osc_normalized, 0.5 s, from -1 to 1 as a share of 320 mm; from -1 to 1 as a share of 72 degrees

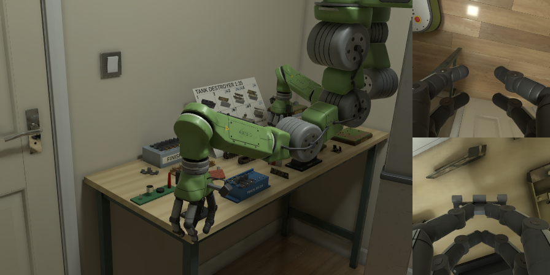R 396 -413 83, 1 -1 -100, -60 -80 0, 6, tips 18 -13 146, 18 10 146, -18 5 145, -18 -5 145. L 283 544 135, 0 0 -100, 10 100 0, 29, tips 18 22 146, 18 -23 147, -18 -22 146, -18 22 146. Base. Camera -132 1305 658, 43 -84 -33, -88 -47 3

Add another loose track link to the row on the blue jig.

[0.001, -0.001, 0.114, 0.000, 0.000, 0.000, 1.00, 0.000, 0.000, 0.000, 0.000, 0.000, 0.000, 0.000, 0.000, 0.000, 0.000, 0.000, 0.000, 0.000, 0.000, 0.000, 0.000, 0.000, 0.000, 0.54, 0.000, 0.000, 0.000, 0.000, 0.000, 0.000, 0.000, 0.000, 0.000, 0.000, 0.000, 0.000, 0.000, 0.000, 0.000]
